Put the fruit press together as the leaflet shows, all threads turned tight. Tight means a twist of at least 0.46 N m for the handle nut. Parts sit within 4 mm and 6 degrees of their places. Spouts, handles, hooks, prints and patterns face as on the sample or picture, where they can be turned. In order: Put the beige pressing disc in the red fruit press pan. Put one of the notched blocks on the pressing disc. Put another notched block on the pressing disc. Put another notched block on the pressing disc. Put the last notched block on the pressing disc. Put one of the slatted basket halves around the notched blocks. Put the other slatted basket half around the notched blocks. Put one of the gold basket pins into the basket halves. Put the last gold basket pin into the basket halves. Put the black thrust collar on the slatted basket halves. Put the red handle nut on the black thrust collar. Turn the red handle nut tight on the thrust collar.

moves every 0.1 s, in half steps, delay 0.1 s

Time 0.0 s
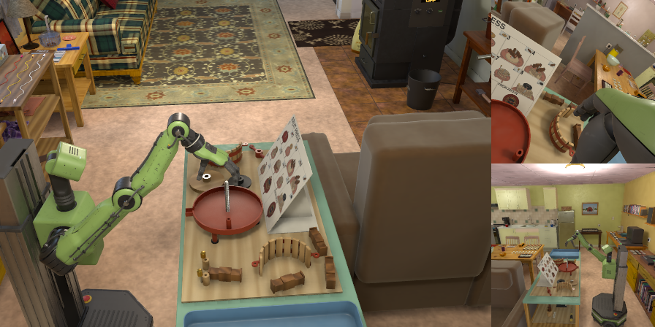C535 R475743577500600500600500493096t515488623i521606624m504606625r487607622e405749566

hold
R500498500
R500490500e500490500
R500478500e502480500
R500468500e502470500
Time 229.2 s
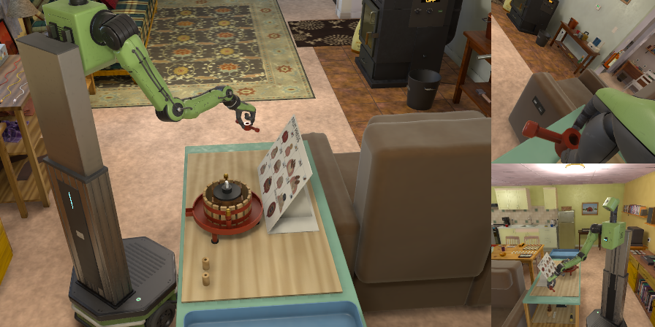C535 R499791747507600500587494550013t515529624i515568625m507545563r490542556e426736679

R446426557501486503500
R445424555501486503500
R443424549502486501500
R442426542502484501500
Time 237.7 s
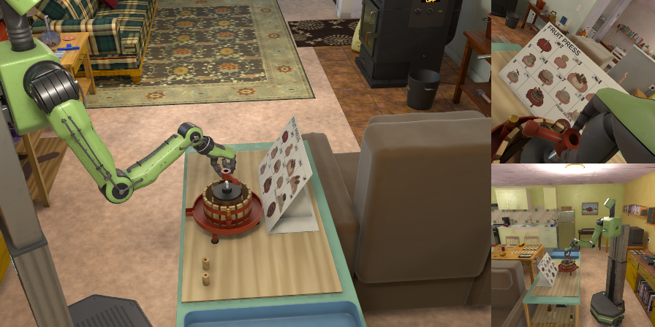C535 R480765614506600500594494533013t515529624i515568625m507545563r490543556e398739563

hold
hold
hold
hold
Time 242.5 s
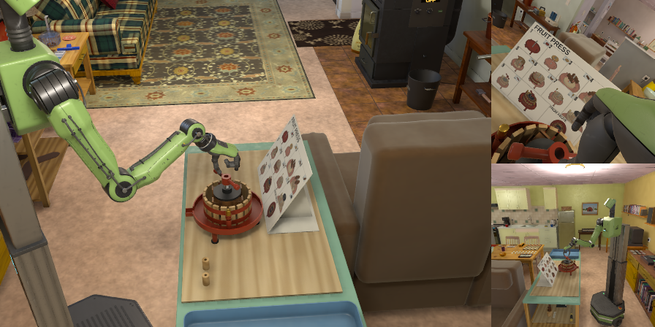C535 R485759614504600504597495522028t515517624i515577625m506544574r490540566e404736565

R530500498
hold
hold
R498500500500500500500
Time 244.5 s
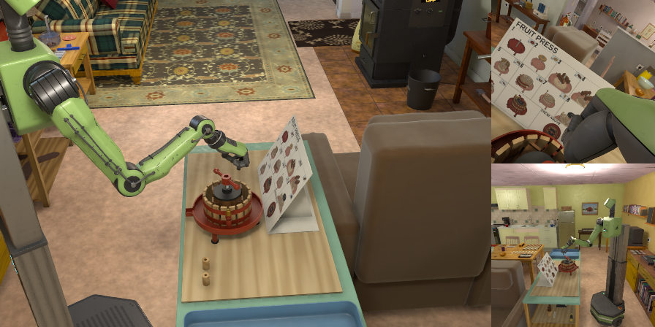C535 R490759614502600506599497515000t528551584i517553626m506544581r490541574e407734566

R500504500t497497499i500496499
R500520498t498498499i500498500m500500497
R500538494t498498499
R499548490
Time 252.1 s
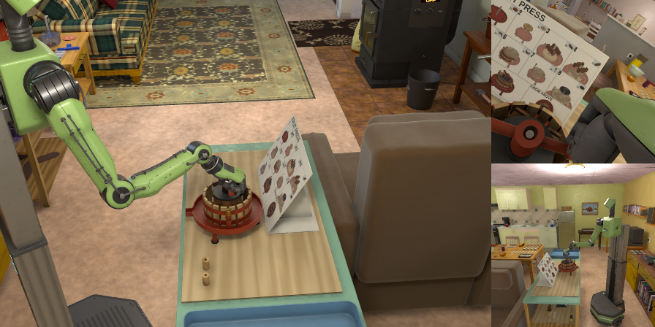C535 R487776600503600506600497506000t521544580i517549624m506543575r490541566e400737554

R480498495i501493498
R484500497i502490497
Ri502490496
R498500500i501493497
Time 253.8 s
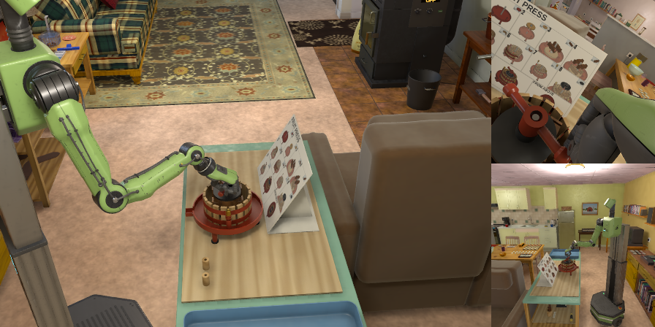C535 R482776598503600506600497506000t521543580i518541622m506543575r490541566e396738550

R496500500500498500500i500503501
R492500499i500502501
R490500501
R492500501
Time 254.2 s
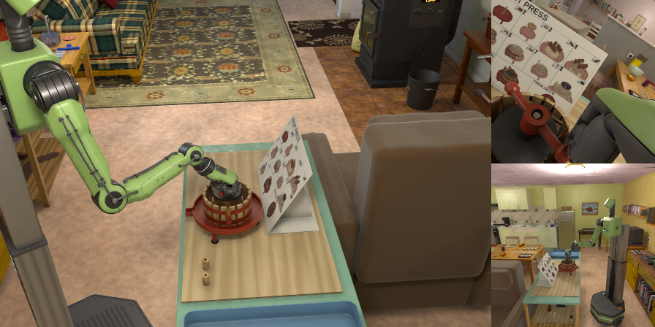C535 R481776598503600506600497507000t521544580i518546624m506543575r490541566e395738550

Ri499501500
R498500500
hold
Ri500501501
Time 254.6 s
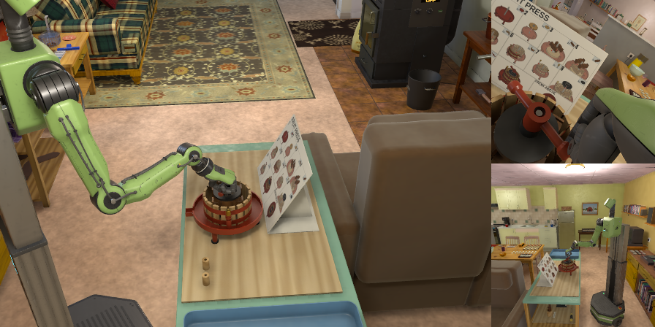C535 R480776598503600506600497507000t521544580i517548624m506543575r490541566e395738549

Ri500502501
R496498500500498500500i500499500
R492498501
R490500501
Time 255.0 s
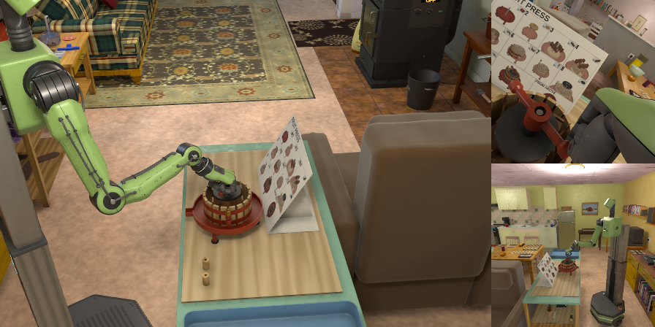C535 R479775598503600506600497508000t521544580i517549625m506543575r490541566e394738549

R490500501500498500500
hold
hold
hold
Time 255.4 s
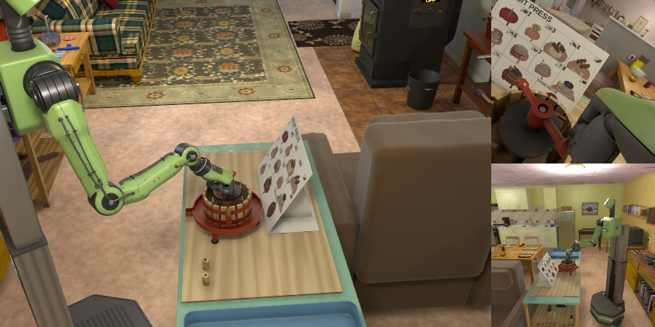C535 R478775598503600506600497509000t521544580i517549625m506543575r490541566e393739549

R496500502i500497499
R492500501
R490500501500498500500
R490500501
hold
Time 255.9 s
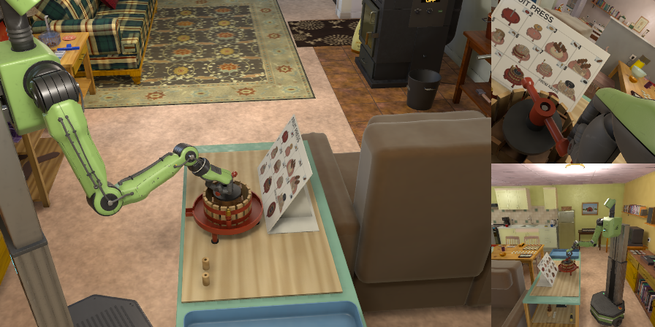C535 R476776598503600506599497510000t521544580i517548625m506543575r490541566e392739548

hold
Ri501497499
hold
hold
R496498502500498500500i500498499
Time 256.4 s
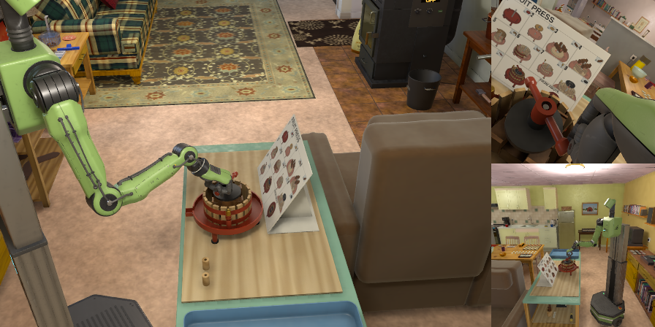C535 R476776598503600506599497510000t521544580i518548625m506543575r490541566e392739548

R492498503
R490500503500498500500
R490500503500498500500i500496499
Ri500497499
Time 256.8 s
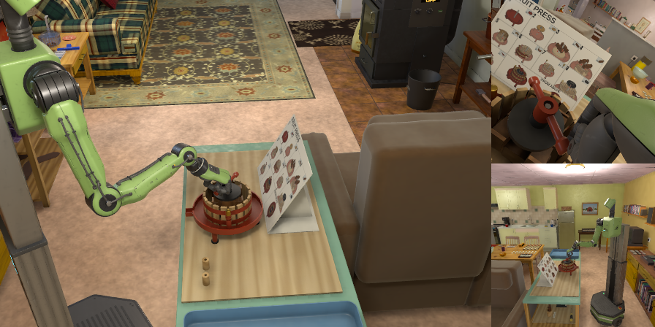C535 R475776599502600506599497511000t521544580i517548625m506543575r490541566e391739548

Ri501496499
hold
Ri500497499
hold
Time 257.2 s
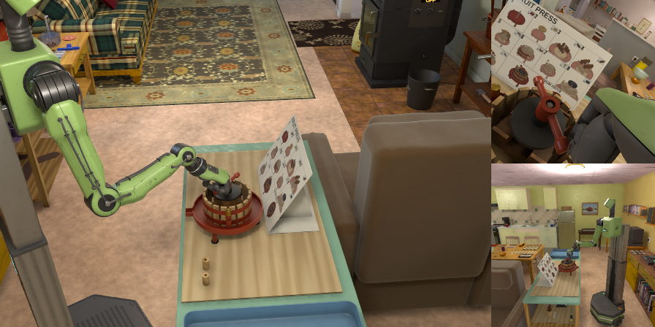C535 R474776599502600506599497512000t521544580i518547624m506543575r490541566e391739548

hold
hold
Ri500499499
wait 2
R496498502
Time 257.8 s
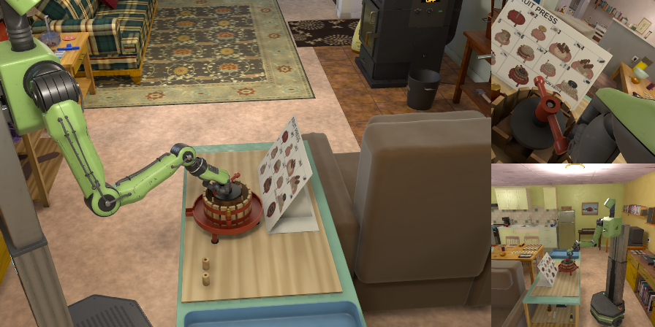C535 R475776599502600506599497511000t521544580i517546624m506543575r490541566e391739548

R494498504500498500500i500499500
R490500503
R490500505500498500500i500501500
R492498505500498500500i500499500
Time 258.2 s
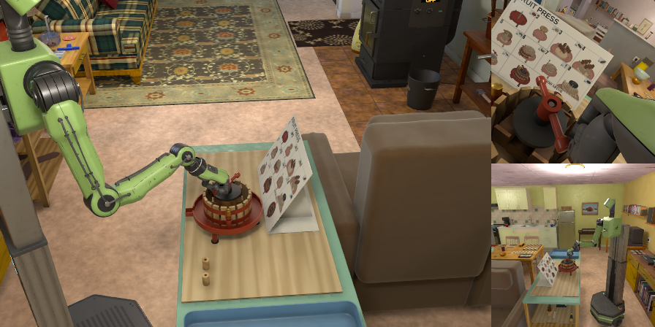C535 R473776599502600506599497513000t521544580i517549625m506543575r490541566e390740548

hold
Ri501494498
Ri500497499
Ri500496499
R494500504500498500500
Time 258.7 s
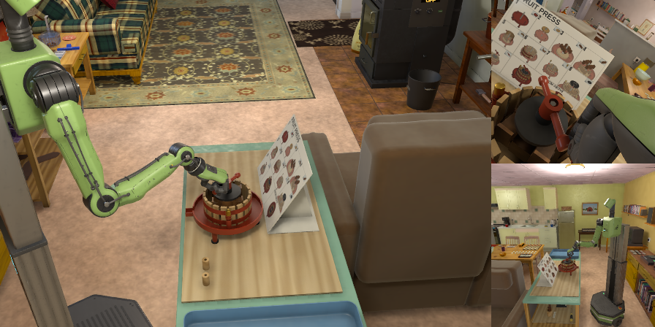C535 R473776599502600506599497513000t521544580i517550625m506543575r490541566e389740548

R490500507i501495498
R490500507500498500500i501494498
hold
Ri501496499
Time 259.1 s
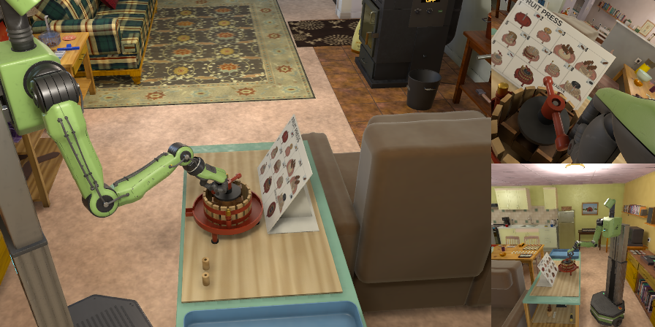C535 R472776600502600506599497514000t521544580i517549625m506543575r490541566e389740549

Ri501495498
hold
R502492500500502500500i501494498
R510480497500506500500
R514466495500508500500i501493498
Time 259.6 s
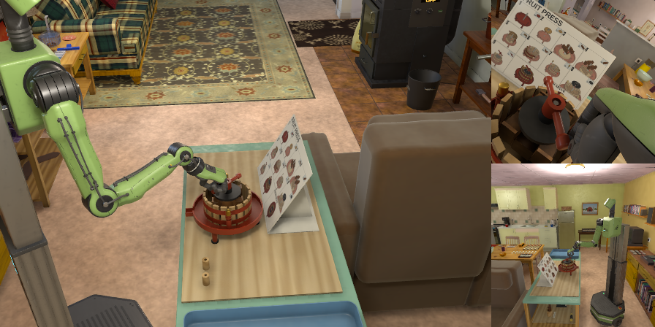C535 R472775600502600506599497514000t521544580i517550625m506543575r490541566e389740548

R510458497500508500500
R499454492500506500500i500501501
R483454487500506500500i499504501
R463452478500508500500
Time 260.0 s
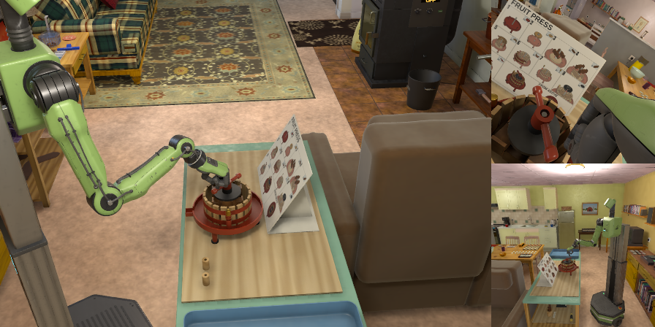C535 R474767599502600506600497509000t521544580i518544623m506543575r490541566e393739548

R448452471500508500500
R444452468500508500500
R448456471500508500500
R465470482500506502500
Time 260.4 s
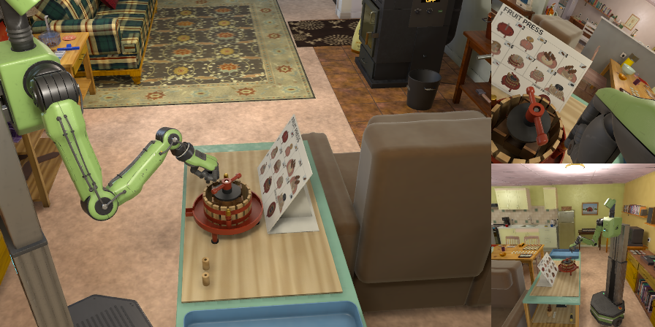C535 R463756592503600506600496502000t521544580i518545624m506543575r490541566e389737539

R484488493
hold
R502500502500500500500
R500500500
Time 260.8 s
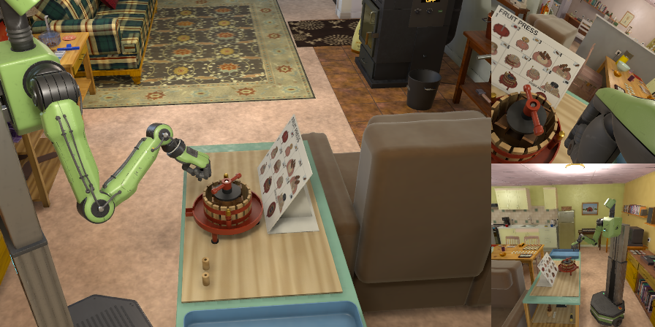C535 R460753591503600505600497500000t521544580i518545624m506543575r490541566e388737538

Rt500501503i499506502m500500501
R500500500t499498520i498518505m500501513r500498506
Rt496479539i500540504m498517536r499502527
Rt495456539i503546501m498540546r498530551
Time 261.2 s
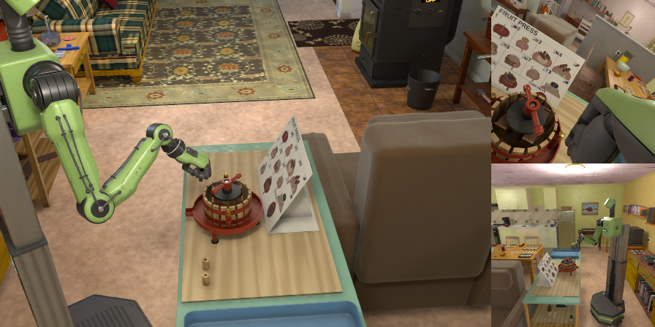C535 R460753591503600506600497500000t521544593i516557627m506543583r490539570e389737538

Rt495448522i504538498m498554534r498556547
Ri504522497m500542514r499562525
Ri502513496r500533505
Rt500494499i501507498m500512500r500514498
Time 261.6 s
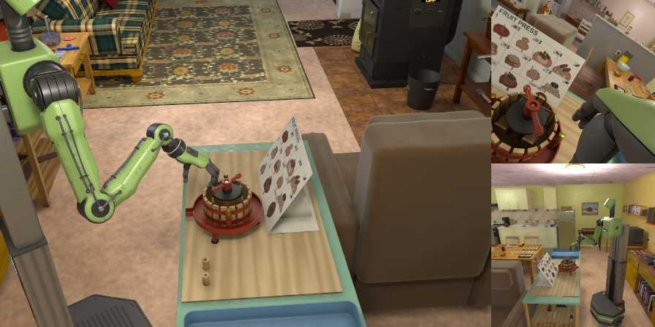C535 R460753591503600506600497500088t515493625i520598626m504595626r488590623e388737538

Rr500507499
hold
hold
Rt502501501i500501499
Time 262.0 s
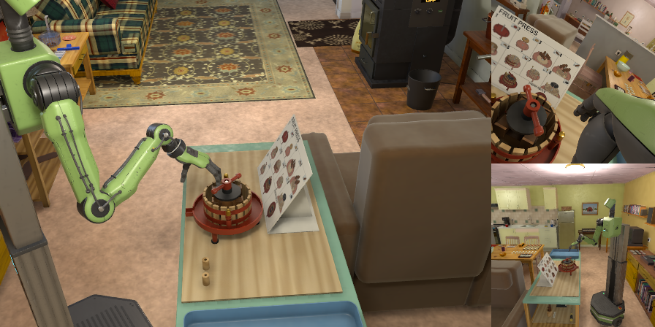C535 R460753591503600506600497500096t515488623i521606624m504606626r488606622e388737538

Rt525513502i501506497m500506499r500501499
Rt552546494i503524487m500518496r499510496
Rt557575475i505534478m500533488r497519491
Rt527589456i505530478m501536481r495532480
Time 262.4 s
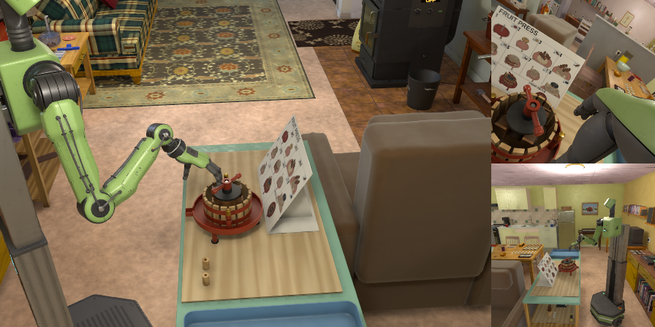C535 R460753591503600506600497500095t543503625i522612622m504614625r488610621e388737538

Rt489574458m501522486r496523484
Rm500510491r498512490
Rt489515490i499500499m500505495r499503497
Rt496498503i494482515m499488509r500496504
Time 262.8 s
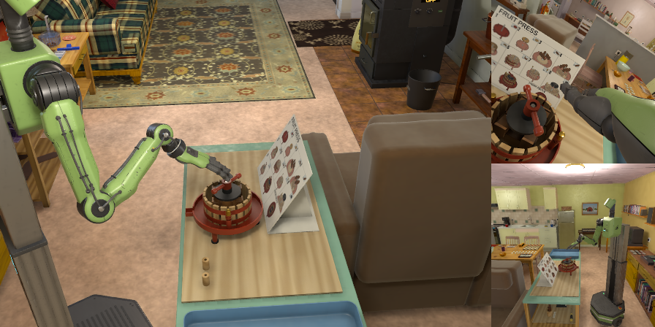C535 R460753591503600506600497500031t564598578i527641600m504648607r483640602e388737538

Rt495483510i491451527m499439519r501464518
Rt485470512i492424523m501402493r505417505
Rt474459504i496431509m502417461r507411468
Rt471461495i500459499m501458452r506443446
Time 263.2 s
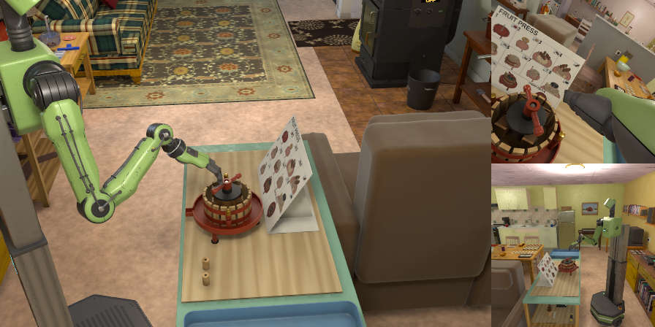C535 R460753591503600506600497500000t553585587i517594627m505586623r484597620e388737538

Rt478472495m500489473
Rt488488495i500497499m501498491
Rt495497497i500498499m501499497
R506504502t497497498i500495498
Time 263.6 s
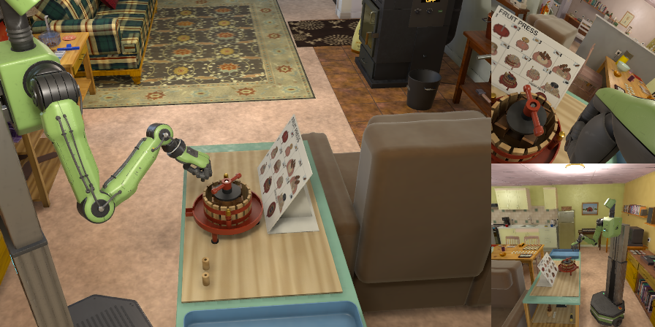C535 R460753591503600506600497500000t524547583i517553626m506544576r490541567e389737538

R523516510500498500500i500497499
R539526517500496500500i500499500
R547534521500494500500i500499500
R547538523500494500500i500498500
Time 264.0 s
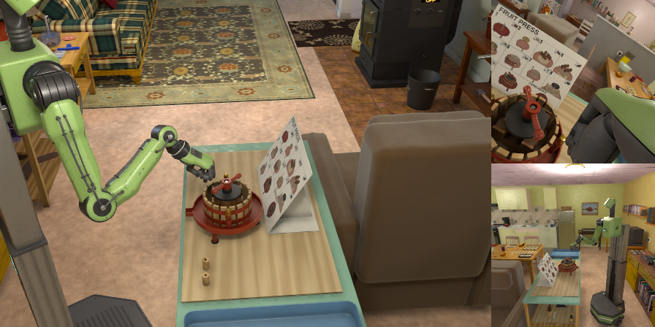C535 R464756592503600505600497501000t521544581i517550625m507543575r490540566e390737540

R543542521500494500500
R537544518500494500500
R527548518500492500500
R513550513500492500500
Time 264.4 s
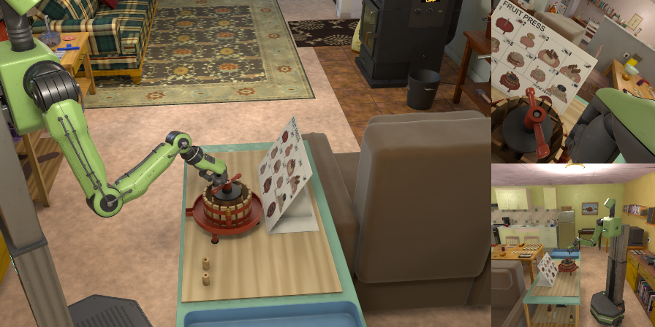C535 R473765597502600505600497506000t521544581i517547624m507543575r490540566e393738547

R497548510502492498500
R486538507502492498500
R484522505500494500500
R486506505500494500500
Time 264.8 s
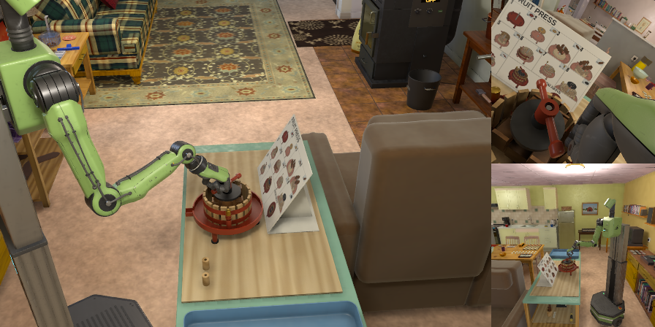C535 R474775599502600506599497512000t521544581i517547624m507543575r490540566e390739548

R488500507
R487500509500496500500
R485500511500496500500
R485500511500496500500
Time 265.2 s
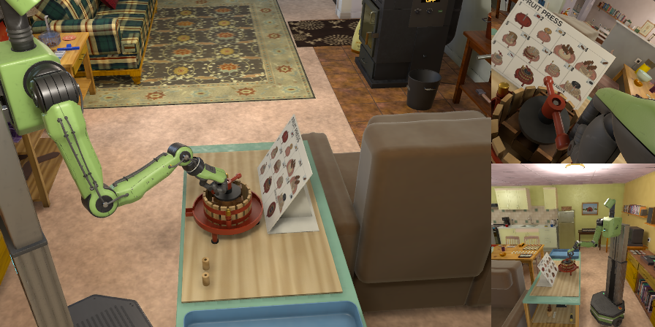C535 R471776600502600506599497515000t521544581i517551625m507543575r490540566e388740549

Ri501496499
Ri501494498
hold
R495500508
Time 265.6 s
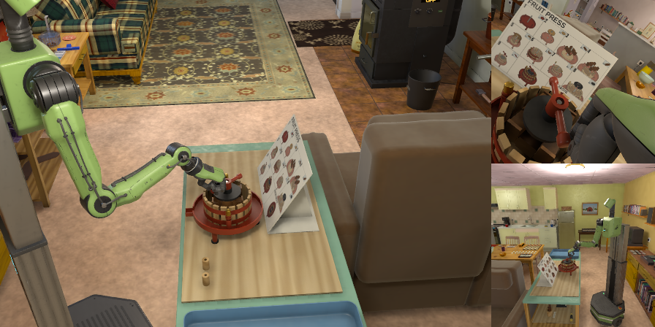C535 R470776601502600506599497517000t521544581i516552626m507543575r490540566e387740549

Ri501495498
R491500511500498500500i501494498
Ri501493498
R493500512i502491497
hold
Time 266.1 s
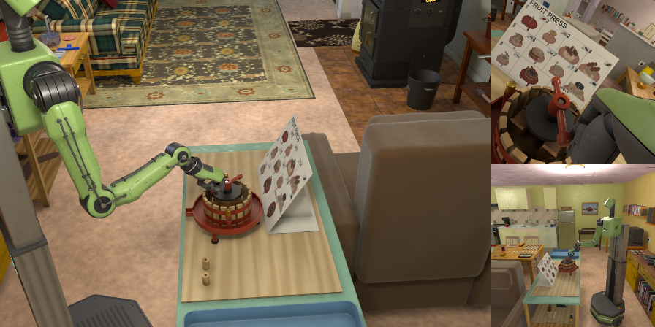C535 R470776601502600506598497518000t521544581i516554626m507543575r490540566e387740549

hold
Ri502490497
R497498508i502489497
R510492501500506500500
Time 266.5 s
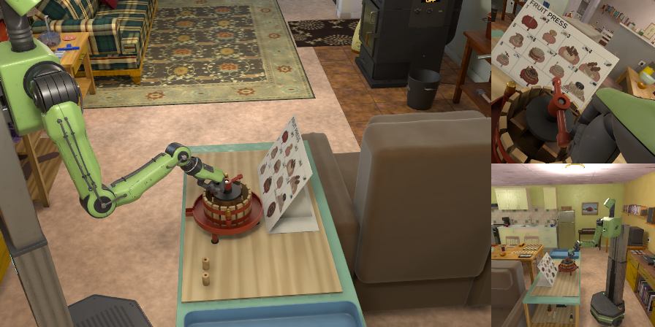C535 R470776601502600506598497518000t521544581i516553626m507543575r490540566e387740549

R518484497500508500500i502487495
R516470497500508500500i502488495
R508460499500506500500i502490496
R502456496500506500500i500497499
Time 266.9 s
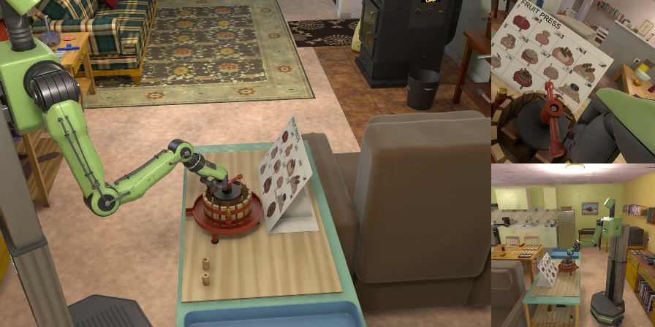C535 R473772601502600506599497513000t521544581i519540621m507543575r490540566e390740549

R495458492500506500500i499503502
R477460482500506500500t500501500i498506502
R460460475500506500500i500502501
R450458473500506500500i500502501
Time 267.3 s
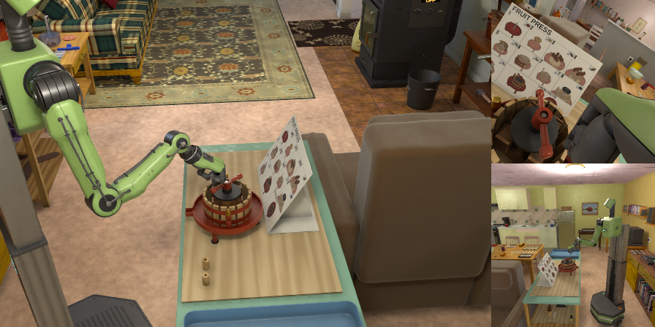C535 R470763598503600506600497508000t521543581i518544623m507543575r490540566e391739547

R450456473500506500500
R454460475500506502500i499502501
R465472482500506502500i499502501
R483486491
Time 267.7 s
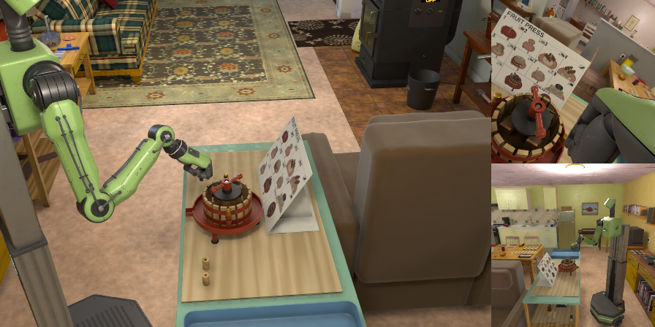C535 R460754592503600506600497504000t521544581i518546624m507543575r490540566e388738540

hold
R500500502
Ri500501500
hold
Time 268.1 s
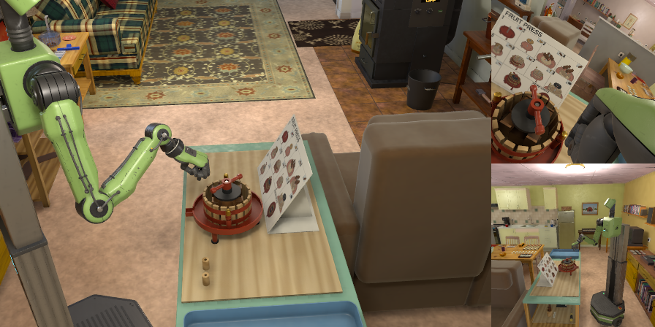C535 R459753592503600506600497503000t521544581i517547624m507543575r490540566e387738538

hold
Rt500501505i499506502m499500502
Rt499495525i499521505m499500516r499498509
Rt496473541i500542503m498518538r498505532
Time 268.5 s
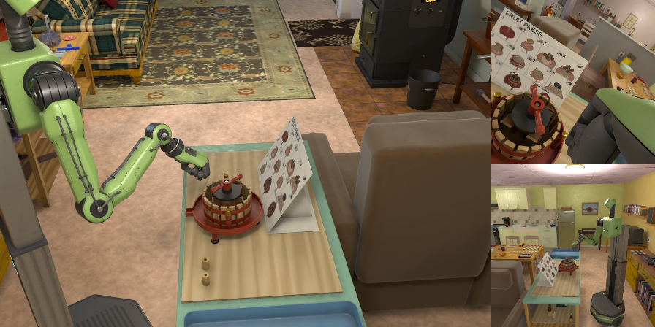C535 R459753592503600506600497503000t521544584i517552626m506543576r490540567e387738538

Rt495449536i503542500m498551546r497536553
Rt496453518i505535496m499555532r494559544
Rt498469501m500539511r496554522
Rt499488497i502510497m500517500r502529502
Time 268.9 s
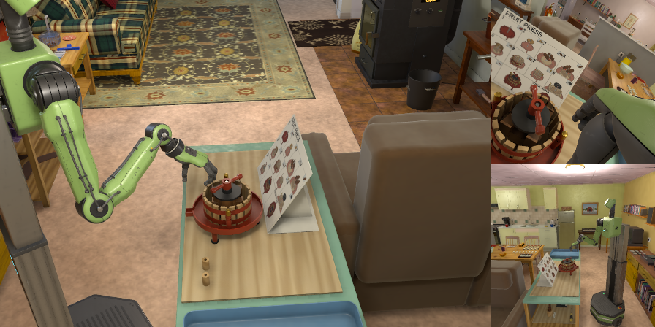C535 R459753592503600506600497503085t516496625i520599626m504593626r485583623e387738538

Rm500510499r503514498
Rr503509498
Rr501506499
hold
